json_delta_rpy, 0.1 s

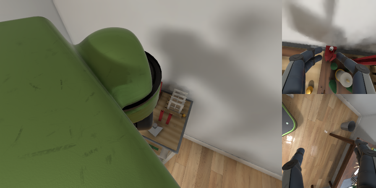R 339 -316 111, 40 -15 -90, 85 -31 43, 126, tips 0 -75 146, 12 74 147, -12 74 147. L 386 741 152, 47 47 -75, 70 -71 -1, 34, tips 0 26 145, 12 -25 147, -12 -25 146. Base. Head 68 55. Camera 59 69 998, 22 54 -82, 93 -38 0

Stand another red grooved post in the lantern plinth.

{"left": {"position": {"x": -0.2, "y": 0.2, "z": 2.9}, "grip": 0.28}}
